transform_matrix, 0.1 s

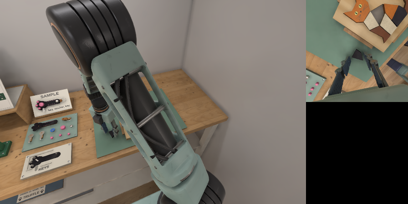R 456 158 37, 1 1 -100, -67 -74 -1, 50. Base. Camera -4 105 655, 66 -26 -71, -37 -93 0
matrix: 0.738 -0.675 0.008 0.456 -0.675 -0.738 0.005 0.158 0.002 -0.009 -1.000 0.037; gripper: 0.050
base: 0.000 0.000 0.000

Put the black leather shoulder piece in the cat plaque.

gripper: 0.032
